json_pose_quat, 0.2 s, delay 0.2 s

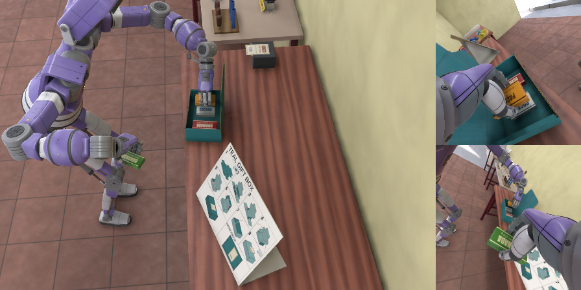R 313 -438 1094, 1 4 -100, 40 92 4, 40, tips 15 17 125, 21 72 126, 5 72 125, -13 72 121. L 542 51 878, 0 -1 -100, 1 100 -1, 50, tips 14 -15 124, 21 -79 125, 4 -80 125, -13 -80 122. Base. Camera 692 -1403 2399, -4 62 -79, 100 4 -2
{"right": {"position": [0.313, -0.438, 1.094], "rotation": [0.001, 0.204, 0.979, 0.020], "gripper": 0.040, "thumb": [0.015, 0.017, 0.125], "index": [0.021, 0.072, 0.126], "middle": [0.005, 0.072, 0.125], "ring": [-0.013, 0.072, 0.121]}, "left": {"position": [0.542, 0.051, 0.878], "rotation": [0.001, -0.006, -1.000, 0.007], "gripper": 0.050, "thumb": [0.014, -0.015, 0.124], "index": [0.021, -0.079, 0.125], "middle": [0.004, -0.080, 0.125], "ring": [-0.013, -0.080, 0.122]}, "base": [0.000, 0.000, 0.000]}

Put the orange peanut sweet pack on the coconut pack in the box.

{"right": {"gripper": 0.025, "thumb": [0.014, 0.032, 0.122], "index": [0.021, 0.064, 0.124], "middle": [0.004, 0.068, 0.124], "ring": [-0.013, 0.069, 0.121]}, "left": {"position": [0.546, 0.048, 0.823], "rotation": [0.000, -0.006, -1.000, 0.010], "gripper": 0.035, "thumb": [0.014, -0.029, 0.122], "index": [0.021, -0.070, 0.124], "middle": [0.004, -0.077, 0.125], "ring": [-0.012, -0.077, 0.121]}}
